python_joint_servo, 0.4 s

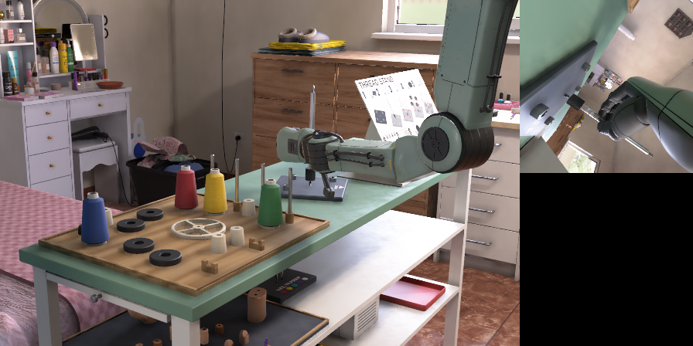R joints 21 -1 83 -98 -22 10, 581 -334 119, 17 -98 -6, 98 17 -5, 6, tips 20 41 149, 31 67 150, 9 66 149, -13 52 68. Torso joints 752. Base. Camera -245 1083 464, 55 -80 -25, -82 -57 1
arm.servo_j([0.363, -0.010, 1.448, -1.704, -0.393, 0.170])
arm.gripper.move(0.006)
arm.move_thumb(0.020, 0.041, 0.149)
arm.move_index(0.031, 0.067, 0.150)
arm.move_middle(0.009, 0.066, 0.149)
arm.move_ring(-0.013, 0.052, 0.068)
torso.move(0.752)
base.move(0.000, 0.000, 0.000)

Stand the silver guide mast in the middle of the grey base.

arm.servo_j([0.361, -0.006, 1.422, -1.749, -0.398, 0.218])
arm.gripper.move(0.000)
arm.move_thumb(0.021, 0.057, 0.144)
arm.move_index(0.029, 0.060, 0.147)
arm.move_middle(0.008, 0.058, 0.145)
